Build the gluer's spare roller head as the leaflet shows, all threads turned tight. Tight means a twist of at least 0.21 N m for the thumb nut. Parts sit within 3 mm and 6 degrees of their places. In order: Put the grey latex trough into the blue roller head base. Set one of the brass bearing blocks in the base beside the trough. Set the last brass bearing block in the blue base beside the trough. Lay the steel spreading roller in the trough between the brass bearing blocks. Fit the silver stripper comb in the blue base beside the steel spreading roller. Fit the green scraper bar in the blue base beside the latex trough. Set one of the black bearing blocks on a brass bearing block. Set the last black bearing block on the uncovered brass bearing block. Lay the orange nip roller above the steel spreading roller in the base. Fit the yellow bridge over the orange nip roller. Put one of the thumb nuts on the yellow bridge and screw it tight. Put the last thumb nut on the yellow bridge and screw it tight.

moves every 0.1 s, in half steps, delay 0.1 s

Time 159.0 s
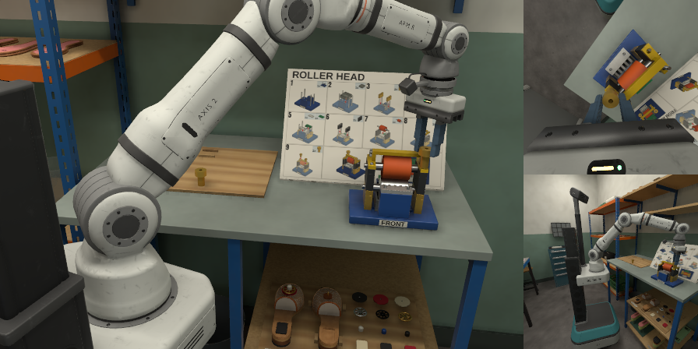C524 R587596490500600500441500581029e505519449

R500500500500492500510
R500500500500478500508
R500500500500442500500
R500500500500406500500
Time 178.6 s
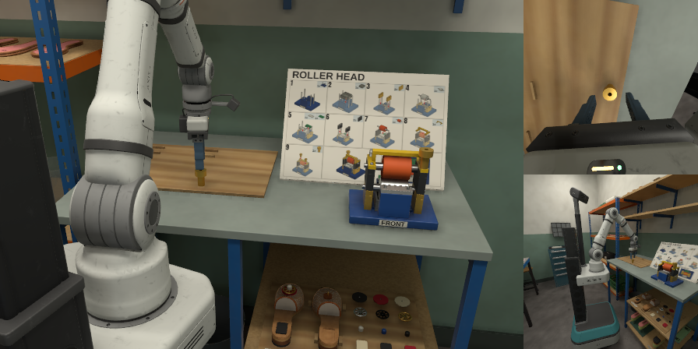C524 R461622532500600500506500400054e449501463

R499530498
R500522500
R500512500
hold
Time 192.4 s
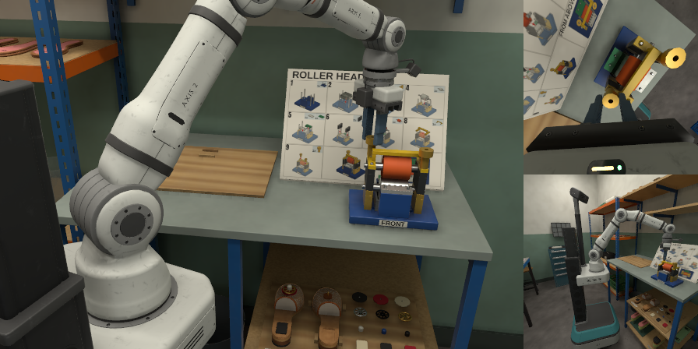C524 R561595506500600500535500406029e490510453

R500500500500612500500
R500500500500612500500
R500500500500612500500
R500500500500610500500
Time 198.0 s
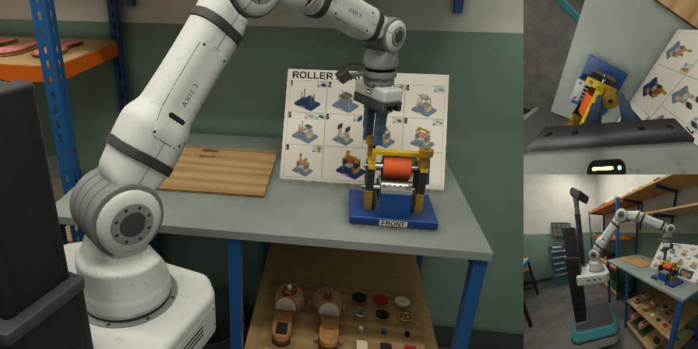C524 R561595506500600500481500598027e490510453

R500500500500610500500
R500500500500612500500
R500500500500612500500
R500500500500612500500
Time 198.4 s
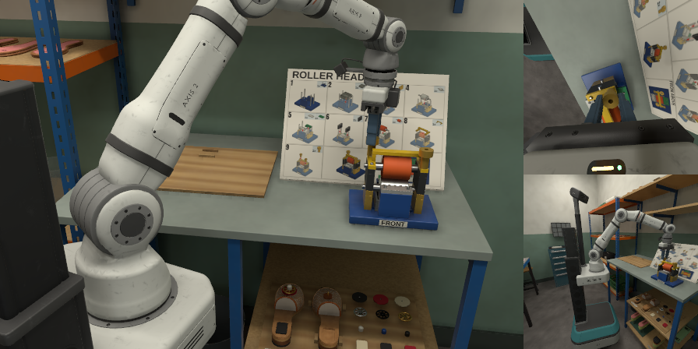C524 R561595506500600500557500583027e490510453

R500500500500612500500
R500500500500612500500
R500500500500612500500
R500500500500612500500
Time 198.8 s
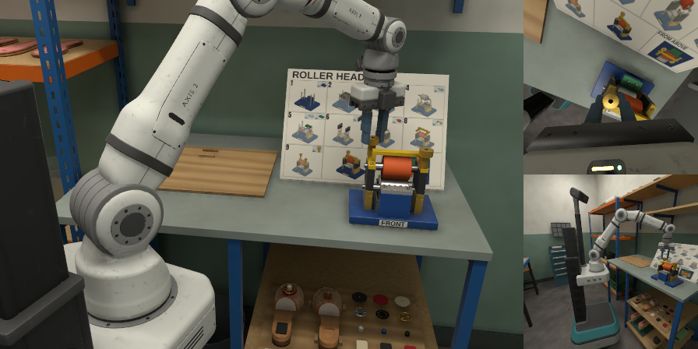C524 R561595506500600500596500527027e490510453

R500500500498612501500
R500500500498612501500
R500500500500612500500
R500500500500610500500
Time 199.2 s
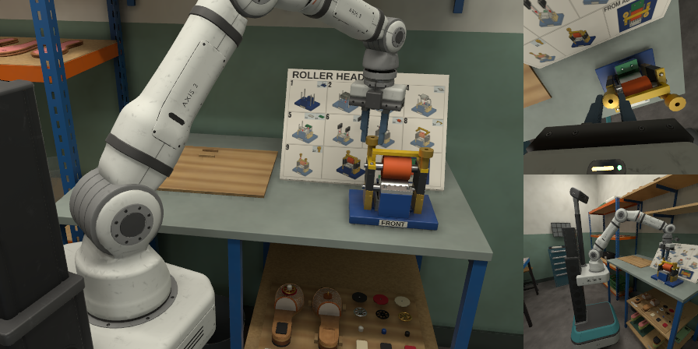C524 R561595506500600500581500441027e490510453

R500500500500610500500
R500500500500612500500
R500500500498612501500
R500500500498612501500
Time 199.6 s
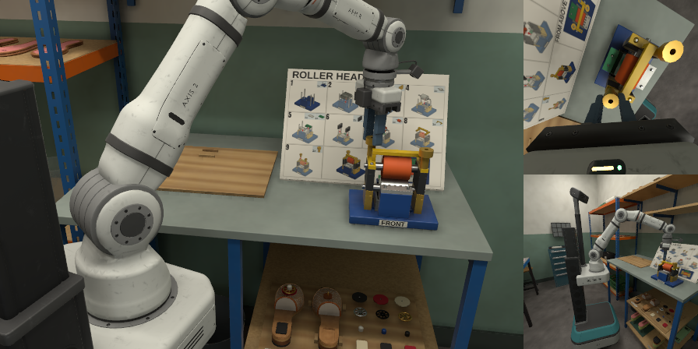C524 R561596506500600500515500401027e490510453

R500500500500612500500
R500500500500612500500
R500500500500612500500
R500500500498612501500
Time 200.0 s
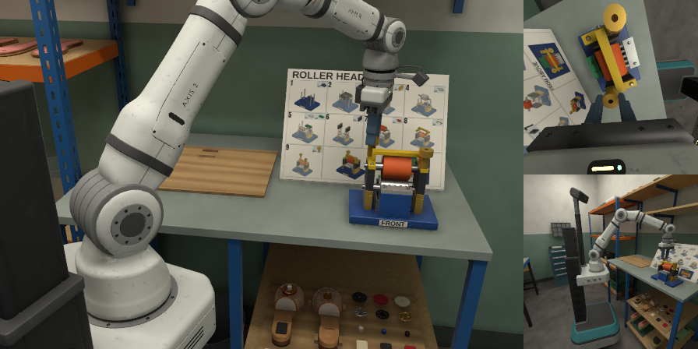C524 R561596507500600500448500414027e490510453

R500500500498612501500
R500500500500612500500
R500500500500612500500
R500500500500612500500
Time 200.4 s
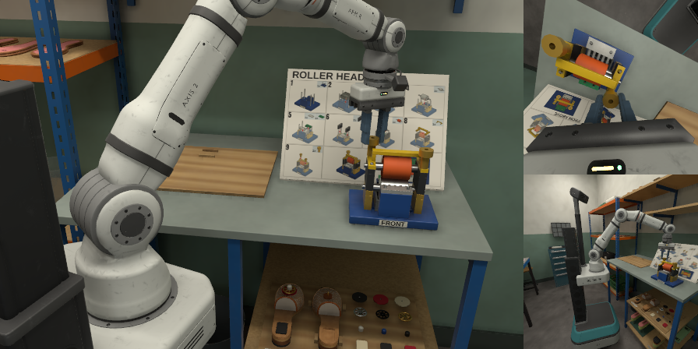C524 R561596507500600500401500487027e490510453

R500500500498610501500
R500500500498610501500
R500500500500604500500
R500500500500568500500
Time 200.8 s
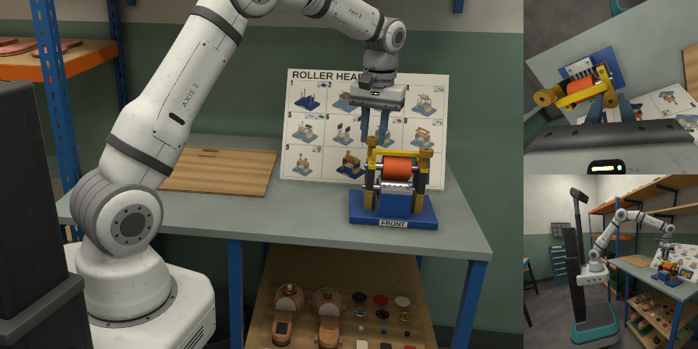C524 R561596507500600500420500560027e490510453

R500500500500528500500
hold
hold
R500500500500492500510
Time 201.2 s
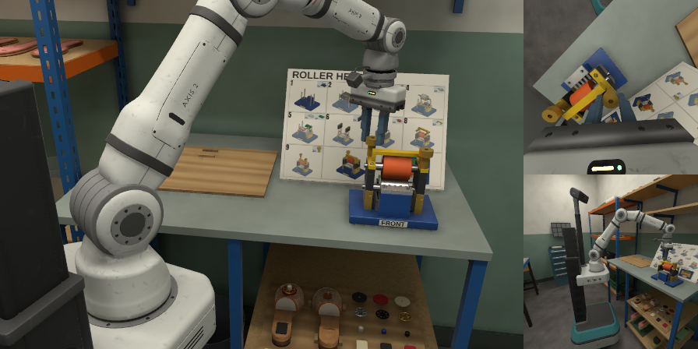C524 R561596507500600500428500570027e490510453

R500500500500478500500
R500500500500442500500
R500500500500406500500
R500500500500386500500
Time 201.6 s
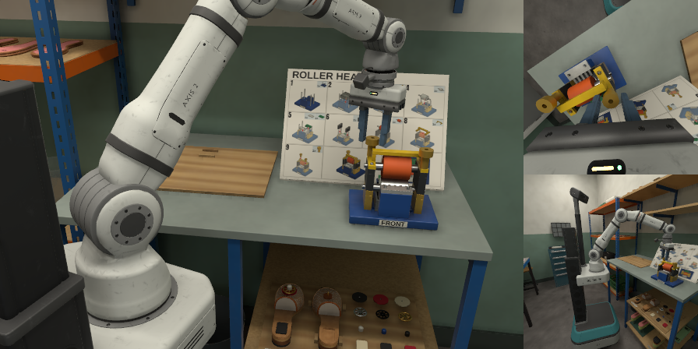C524 R561596507500600500412500547037e490510453

R500500500500384500500
R500500500500384500500
R500500500500382500500
R500498500501382502500
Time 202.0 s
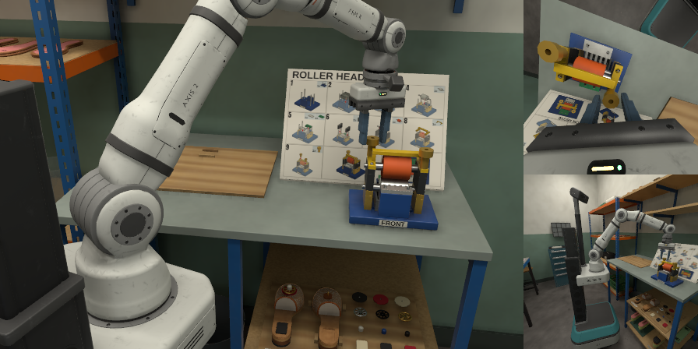C524 R561596507500600500410500457037e490510453

R499498498501382502500
R499500498500384500500
R500500500500384500500
R500500500500382500500
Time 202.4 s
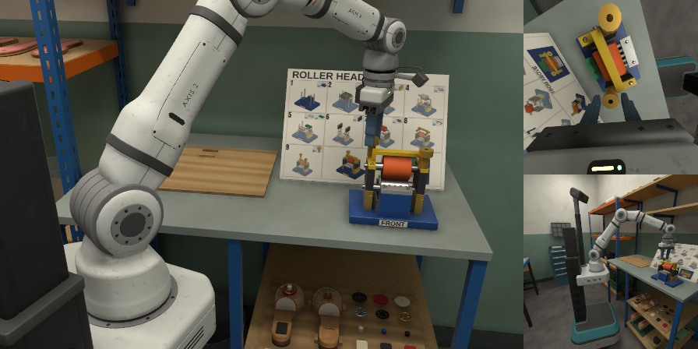C524 R561596507500600500472500404037e490510453

R502500499500382500500
R500498500500382500500
R500498500500384500500
R500500500500384500500
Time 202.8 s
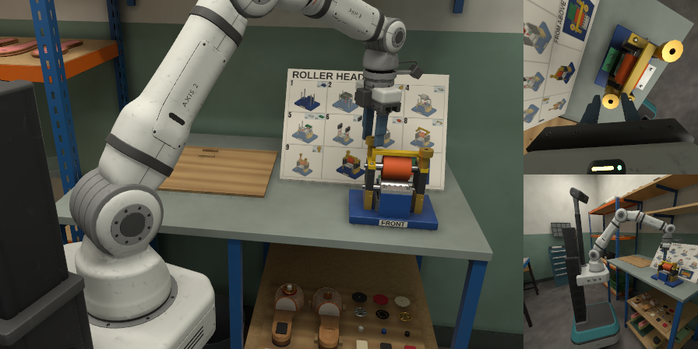C524 R561596507500600500543500410037e490510453

R500500500500382500500
R500500500500382500500
R500500500500384500500
R499500498500384500500
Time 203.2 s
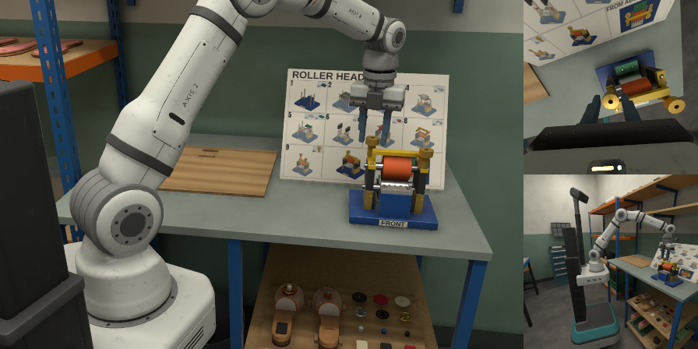C524 R561596507500600500598500481037e490510453

R499500498500382500500
R500500500500382500500
R500500500500382500500
R500498500500384500500
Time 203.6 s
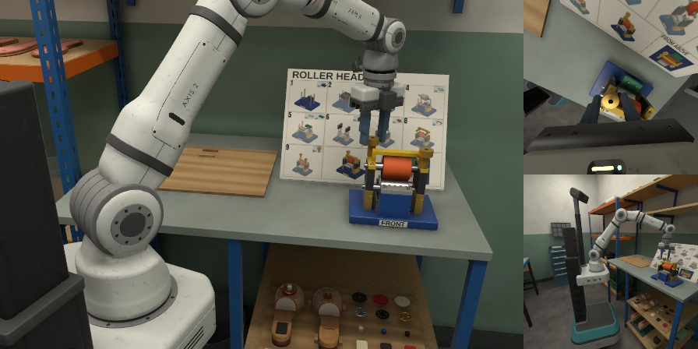C524 R561596506500600500579500561037e490510453

R500498500500384500500
R500500500500382500500
R500500500501382502500
R500500500501384502500
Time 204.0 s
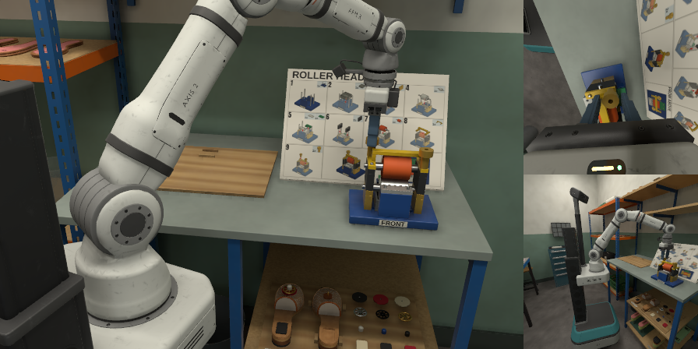C524 R561596507500600500518500598037e490510453

R500500500500390500463
R500500500500422500500
R500498500500462500500
R500498500500488500500
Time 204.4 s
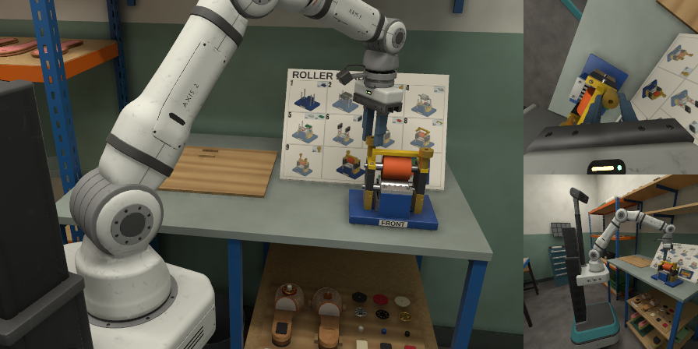C524 R561596506500600499454500589029e490510454

hold
hold
hold
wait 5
R499498498502544499500
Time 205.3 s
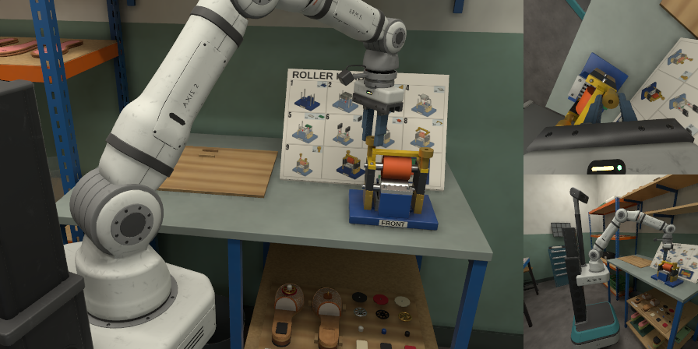C524 R561596506500600499453500588029e490510454

R499498498500588500500
R499498498500610500500
R499498498500610500500
R499498498500612500500
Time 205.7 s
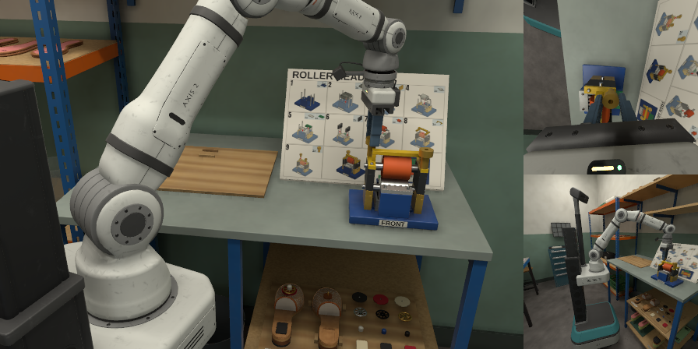C524 R561596506500600500520500598029e490510453

R500498500500612500500
R500498500500612500500
R500498500500612500500
R500498500500612500500
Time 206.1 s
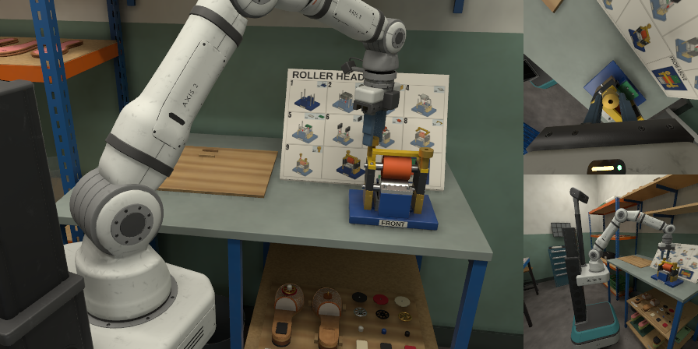C524 R561596506500600500584500554029e490510453

R500498500498612501500
R500498500498612501500
R500498500500612500500
R500498500500610500500
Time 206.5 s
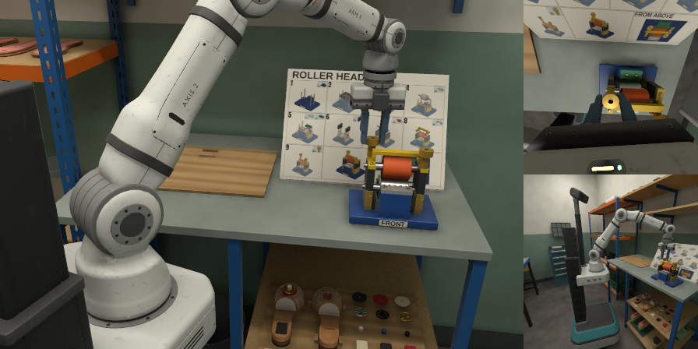C524 R561596506500600500599500488029e490510453

R500498500500610500500
R500498500500612500500
R500498500500612500500
R500498500500612500500
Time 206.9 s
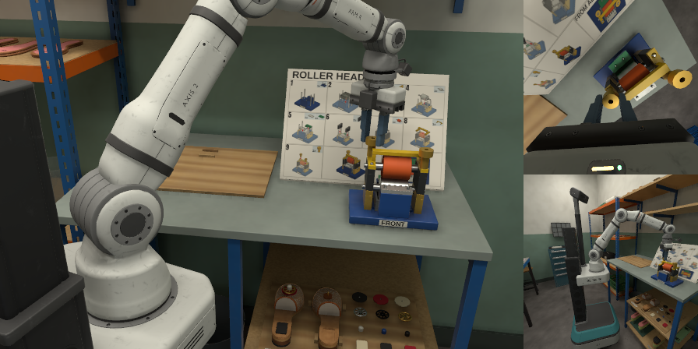C524 R561596506500600500561500421029e490510453

R500498500500612500500
R500498500500612500500
R500498500500612500500
R500498500500612500500
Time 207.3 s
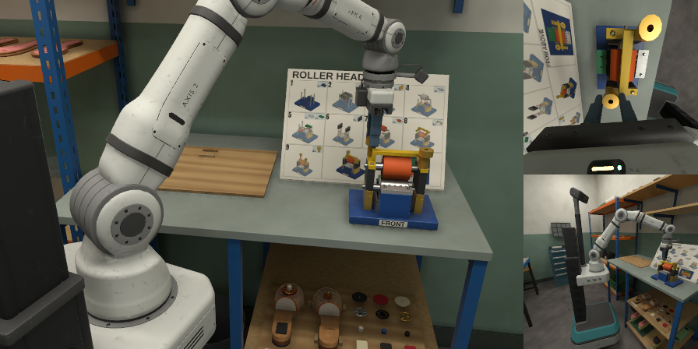C524 R561596506500600500486500401029e490510453

R500498500500612500500
R500498500500612500500
R500498500500612500500
R499498498498612501500
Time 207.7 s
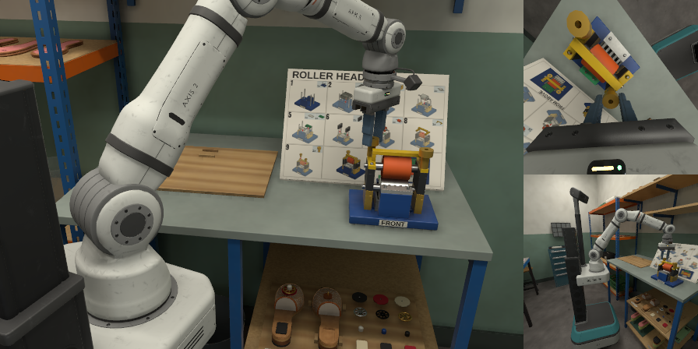C524 R561596507500600500414500450029e490510453

R499498498500610500500
R499498498500610500500
R499498498500612500500
R499498498500612500500
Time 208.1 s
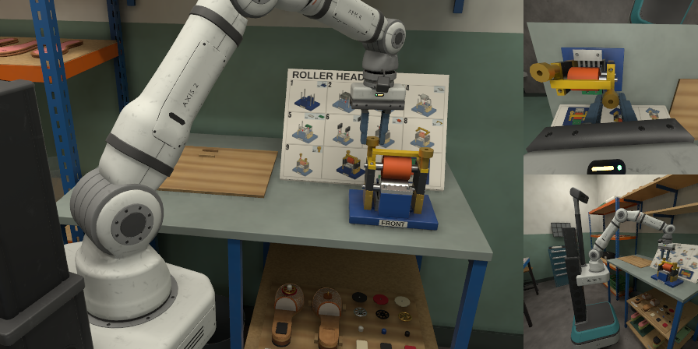C524 R561596507500600500401500516029e490510453

R499498498500604500500
R499498498500568500500
R499498498500528500500
hold
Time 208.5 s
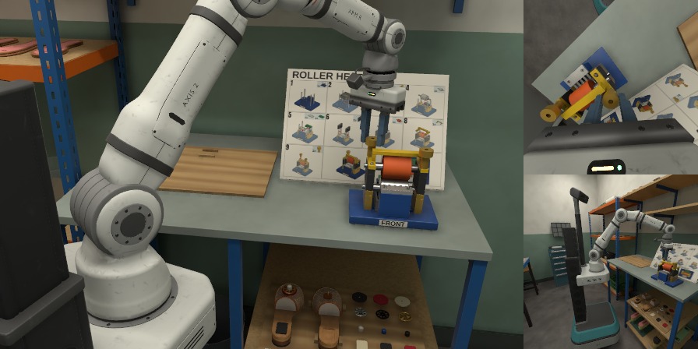C524 R561596507500600500427500569029e490510453

hold
R499498498500492500510
R499498498500478500508
R499498498500442500500
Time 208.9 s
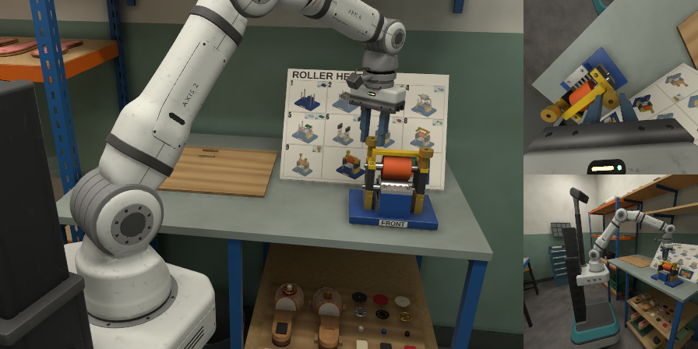C524 R561596506500600500426500567035e490510453

R500500500500406500500
R500500500500386500500
R500500500500382500500
R500498500500382500500
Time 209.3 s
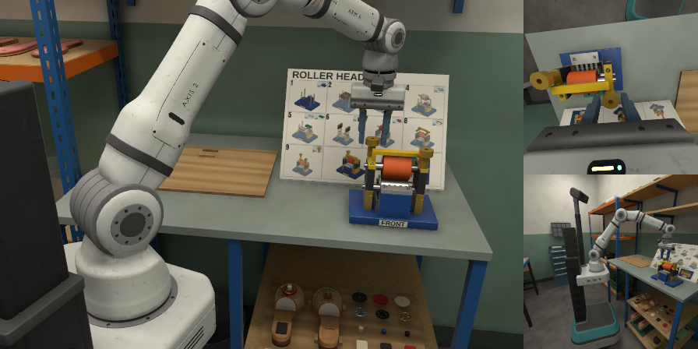C524 R561596506500600500400500507037e490510453

R500500500500384500500
R500500500500384500500
R500500500500382500500
R500498500500382500500
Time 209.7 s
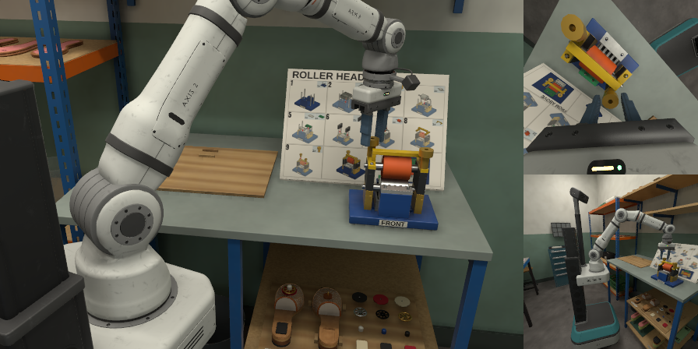C524 R561596506500600500428500431037e490510453

R500498500500384500500
R500498500500384500500
R500500500500382500500
R500500500500382500500
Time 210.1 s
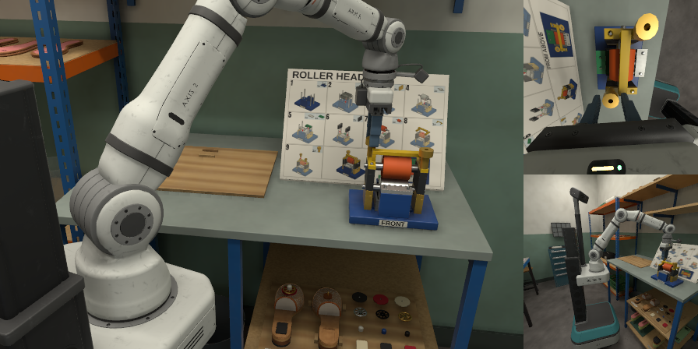C524 R561596506500600500514500401037e490510453

R500500500500382500500
R500500500500384500500
R500500500500384500500
R499498498500382500500
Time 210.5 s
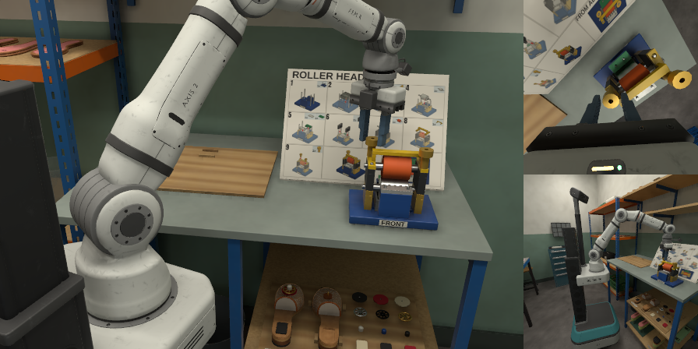C524 R561596507500600500582500443037e490510453

R499498498500382500500
R500498500500384500500
R500500500500384500500
R500500500500382500500
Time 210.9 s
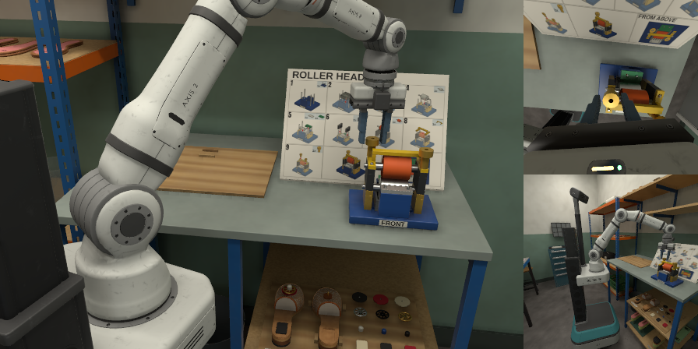C524 R561596506500600500597500523037e490510453

R500500500500382500500
R500498500500382500500
R500500500502384499500
R500498500502384499500
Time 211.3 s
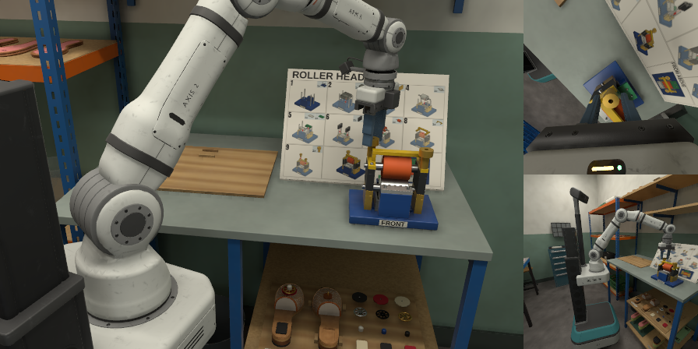C524 R561596506500600499557501582037e490510453

R500498500500382500500
R500500500500382500500
R500500500500390500463
R499498498500424500500
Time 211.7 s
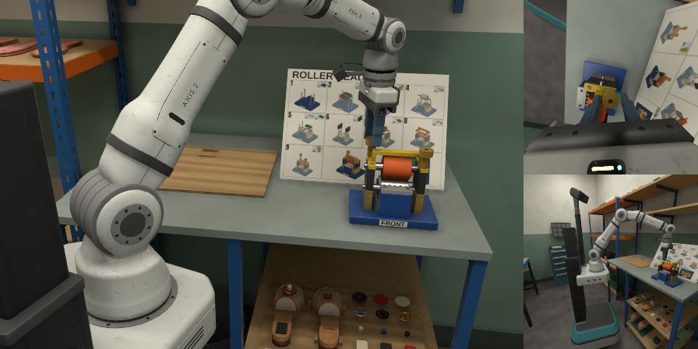C524 R561596506500600500468500595037e490510453

R500500500500462500500
R500500500500486500500
hold
hold
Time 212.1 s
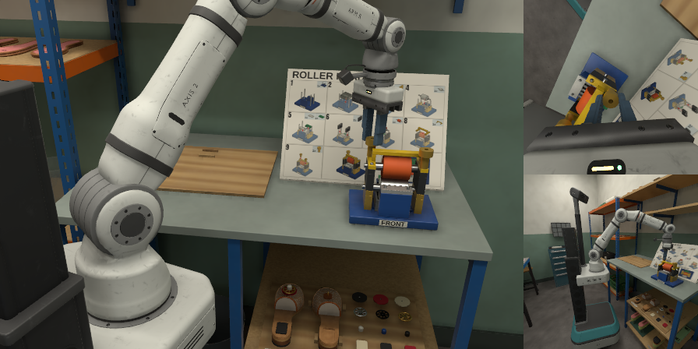C524 R561596506500600499452501588027e490510453

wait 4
R500502500
hold
hold
R500502500500544500500
R500502500500590500500
R500502500500612500500
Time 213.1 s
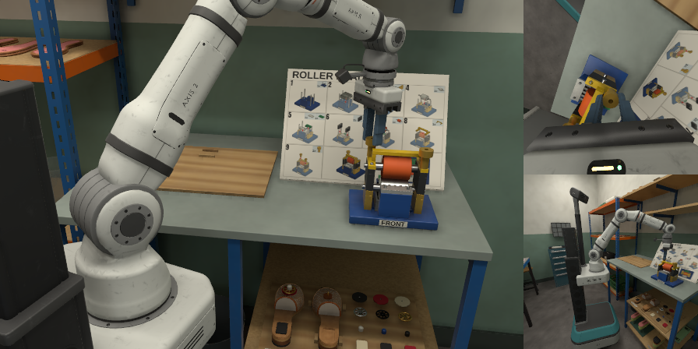C524 R561596506500600499480500598027e490510453

R500502500500612500500
R502502499500612500500
R502502499500612500500
R502502499500612500500
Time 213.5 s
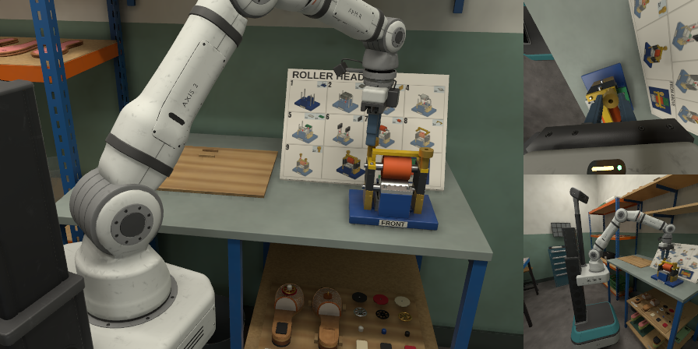C524 R561596507500600500556500583027e490510453

R502502499500612500500
R502502499500612500500
R502502499500612500500
R500502497500612500500
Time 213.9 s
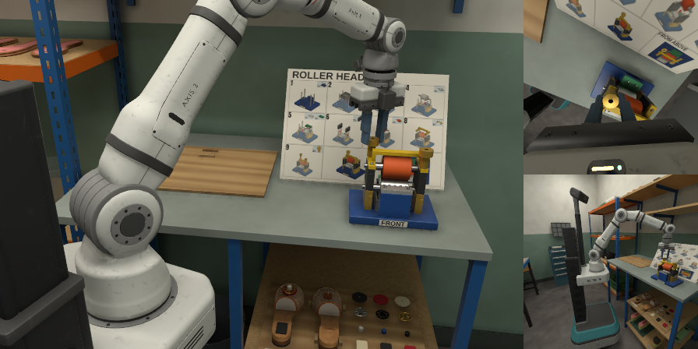C524 R561596507500600500598500518027e490510453

R500502497500612500500
R499502498498614501500
R499502498498614501500
R499502498498612501500
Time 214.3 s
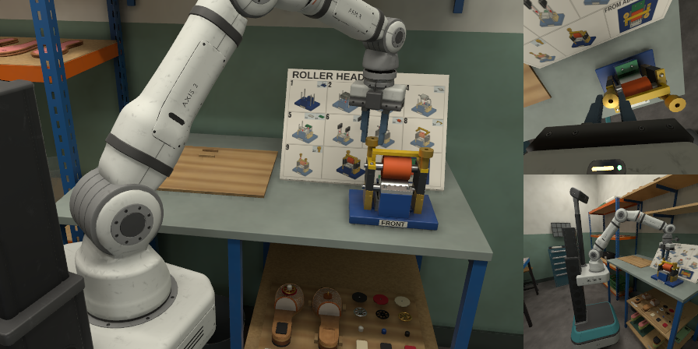C524 R561596507500600500581500442027e490510453

R499502498498610501500
R499502498498612501500
R499502498498612501500
R499502498498612501500
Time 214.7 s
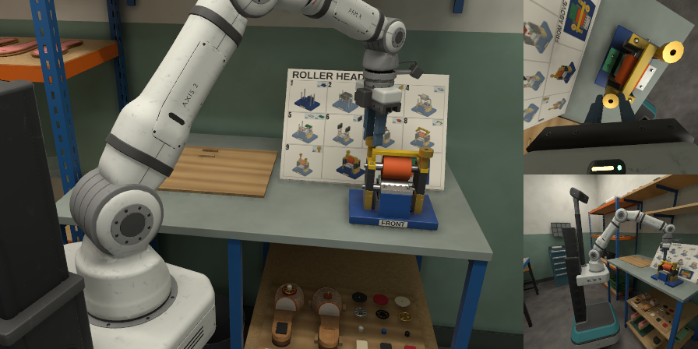C524 R561596507500600500525500403027e490510453

R499502498498612501500
R497502500498612501500
R497504500498612501500
R498504501500612500500
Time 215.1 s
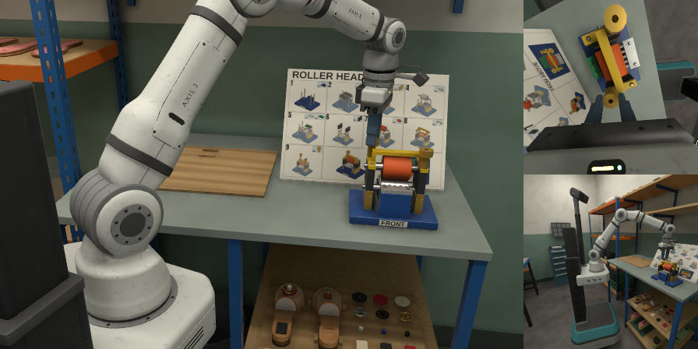C524 R561596506500600500449500414027e490510453

R498504501500608500500
R500500500500482500500
hold
hold
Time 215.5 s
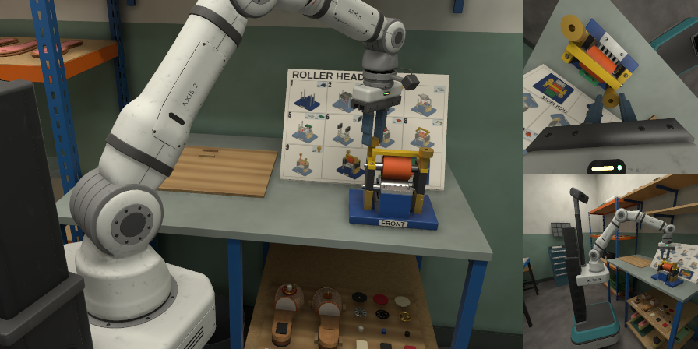C524 R561596507501600500431500428027e490510453

hold
hold
R502498499500500500515
hold
hold
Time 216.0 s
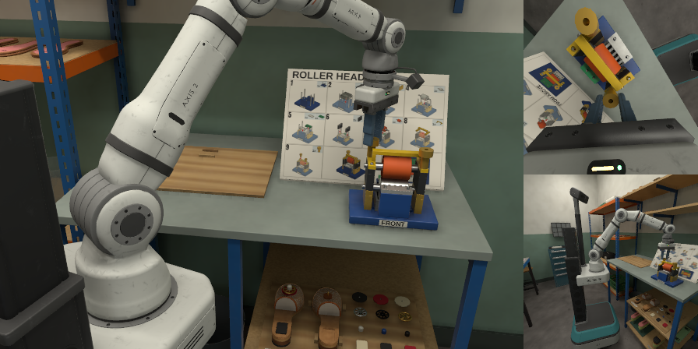C524 R561596506501600500432500427030e490510453

hold
R498496501
R498480501
R497460500
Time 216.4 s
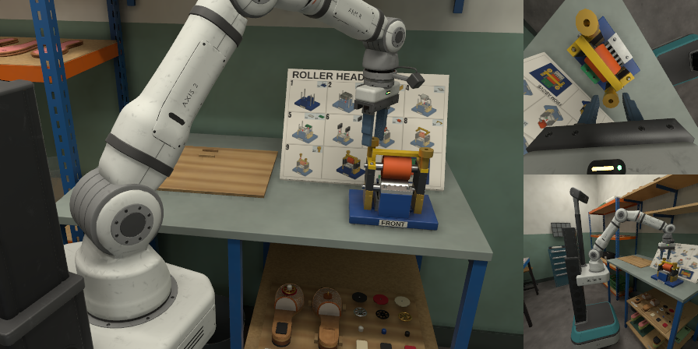C524 R561595506500600500432500427042e490510453

R490442490503494498500
R477436480505488494540
R453450463507478487540
R434472450511468481540
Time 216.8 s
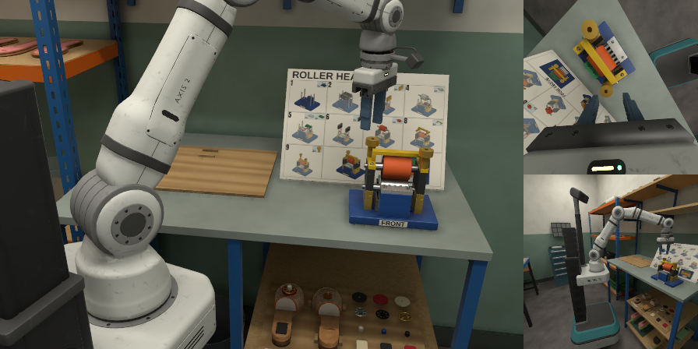C524 R558584504504600502436504423048e485506449

R424486440513464477540
R424490440513464477540
R433492448510468480539
R445494459507474482500
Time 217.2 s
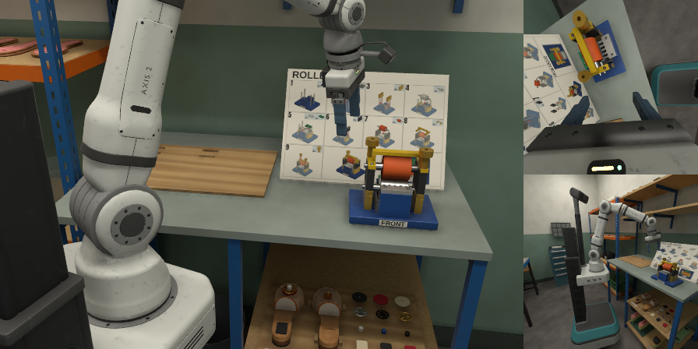C524 R543581492518598514459520411084e465494434

R463496468503482488500
R476498478501488492500
R488498491
hold
